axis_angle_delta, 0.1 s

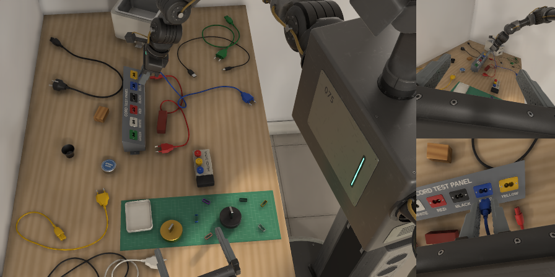R 396 -635 81, 40 -11 -91, -24 -97 1, 19. L 450 66 367, 4 -100 -7, -100 -4 2, 110. Camera 540 442 1263, -18 -55 -82, -95 31 0

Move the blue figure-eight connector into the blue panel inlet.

right position: 0.6 -0.1 0.0; rotation: -0.28 -0.85 0.45 1.1; gripper: 0.0
left position: 0.0 0.0 0.0
